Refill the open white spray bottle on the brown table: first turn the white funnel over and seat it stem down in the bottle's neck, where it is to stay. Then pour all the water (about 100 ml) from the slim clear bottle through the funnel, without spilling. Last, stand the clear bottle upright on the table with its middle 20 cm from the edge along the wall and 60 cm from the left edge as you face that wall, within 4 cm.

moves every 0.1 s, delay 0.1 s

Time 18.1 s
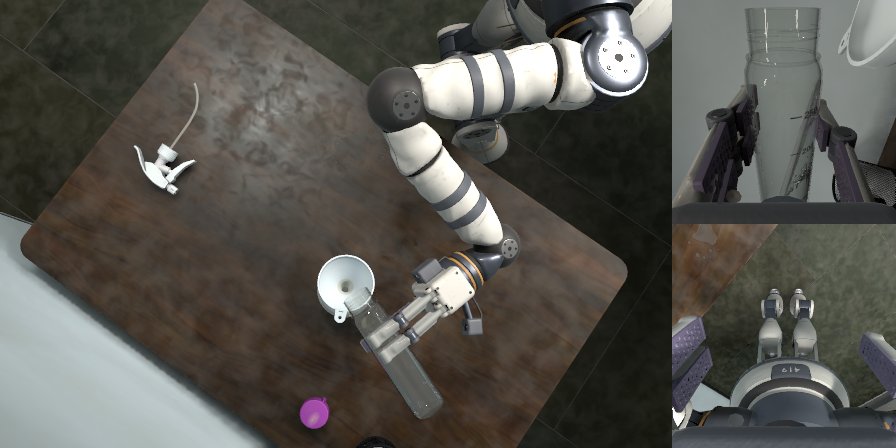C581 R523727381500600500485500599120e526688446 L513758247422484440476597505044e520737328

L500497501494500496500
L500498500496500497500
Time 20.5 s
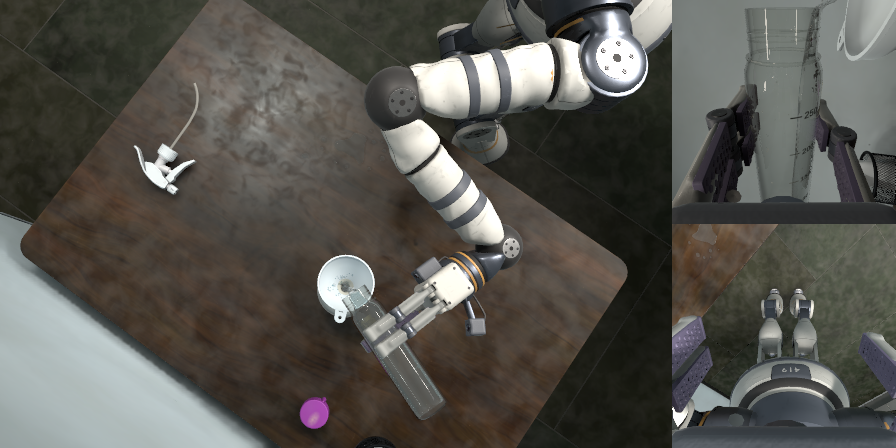C581 R523727381500600500485500599120e526688446 L513756248420484442485599492044e520740330

hold
L500500500499500499500
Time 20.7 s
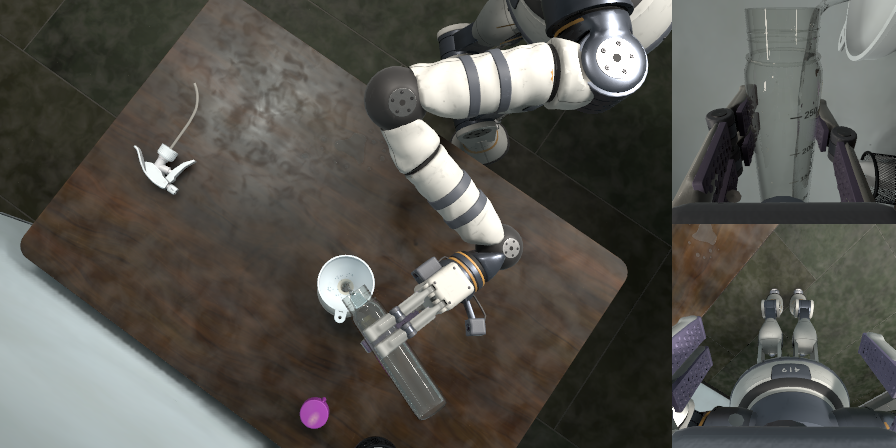C581 R523727381500600500485500599120e526688446 L513756248420483442485599492044e520740330

hold
hold
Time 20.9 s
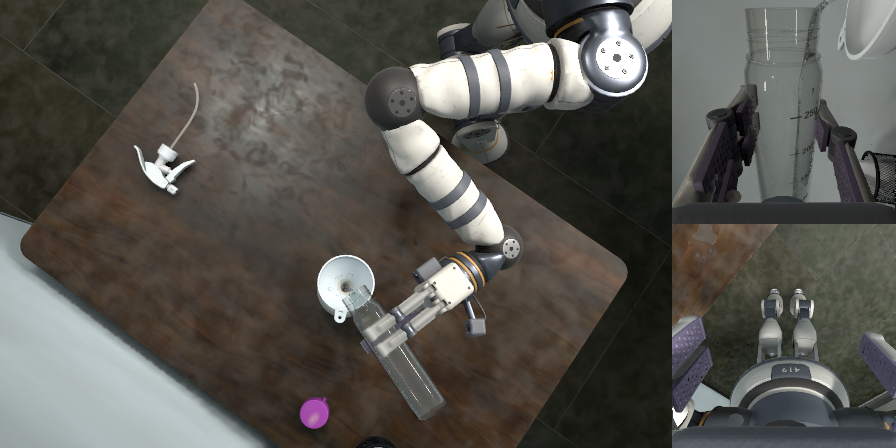C581 R523727381500600500485500599120e526688446 L513756248420483442486599491044e520740330

L500499501499500500500
hold
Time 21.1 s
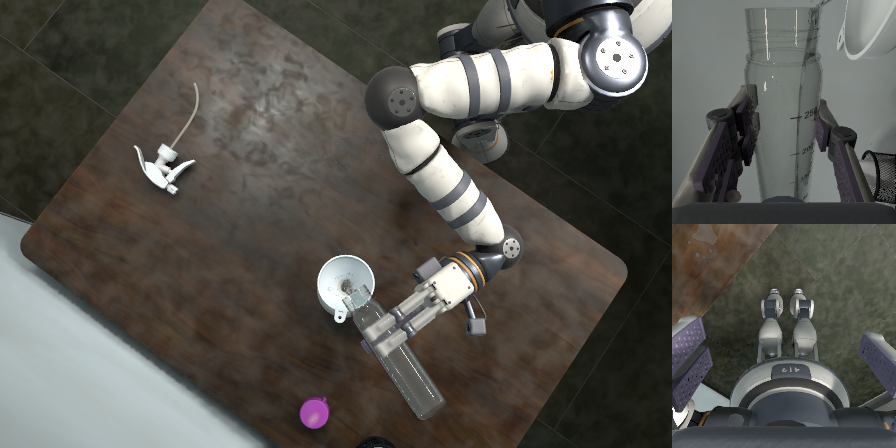C581 R523727381500600500485500599120e526688446 L513756248420483442486599491044e520740330

hold
L500500500499500499500
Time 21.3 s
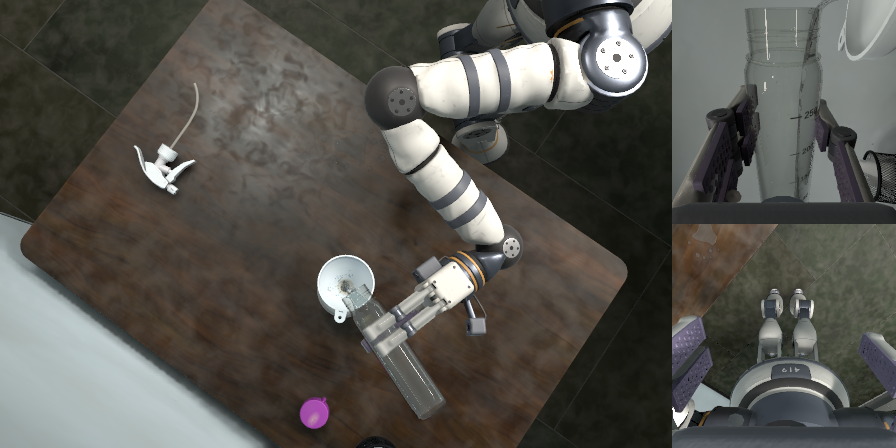C581 R523727381500600500485500599120e526688446 L513756248420483442486599490044e520740330

hold
hold
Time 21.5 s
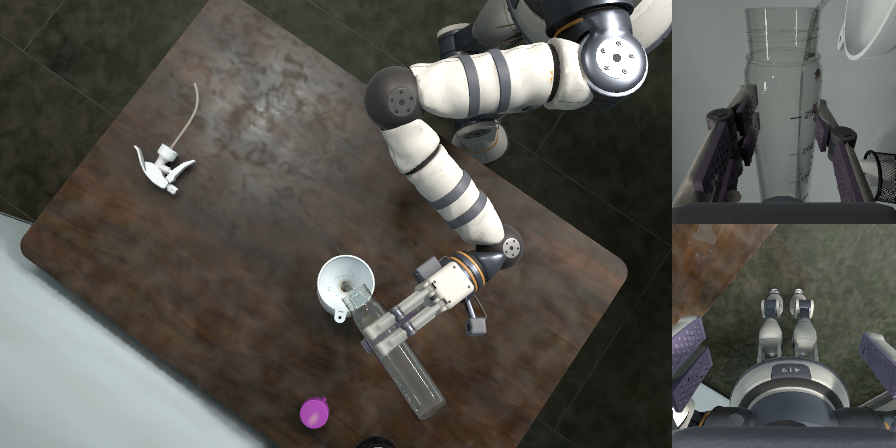C581 R523727381500600500485500599120e526688446 L513756248420483443487599490044e520740330

L499499500
L499499500499500500500
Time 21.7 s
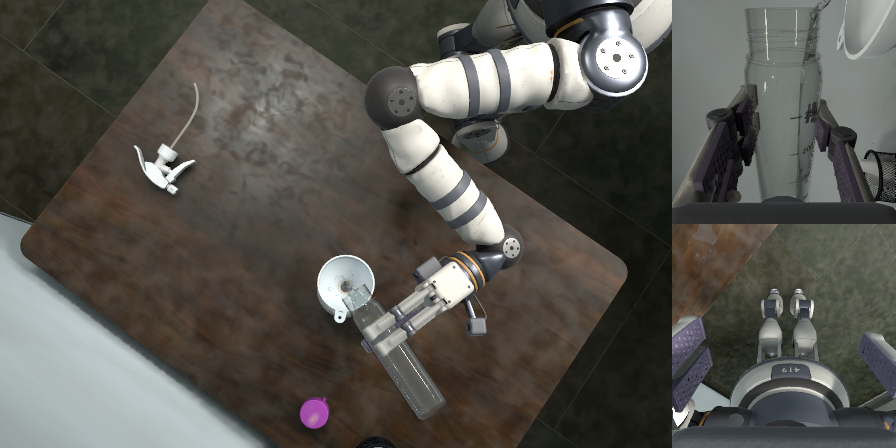C581 R523727381500600500485500599120e526688446 L513756248420483443487599490044e520741330

hold
L500500500499500499500
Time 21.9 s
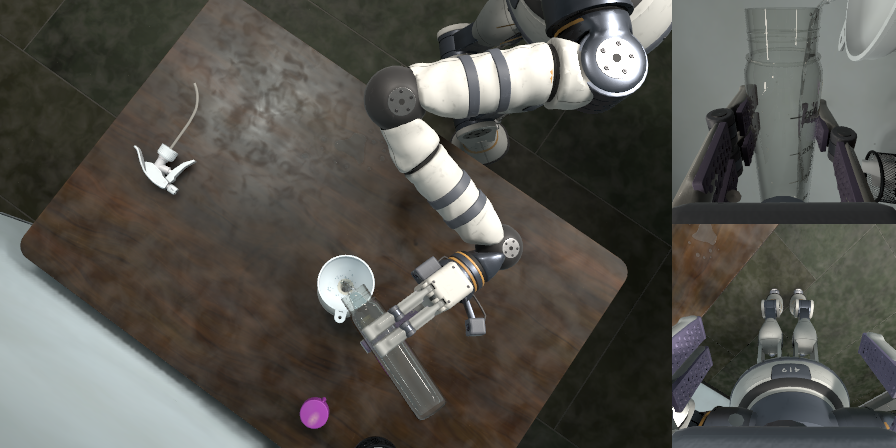C581 R523727381500600500485500599120e526688446 L513756248420483443487598489044e520741330

hold
hold
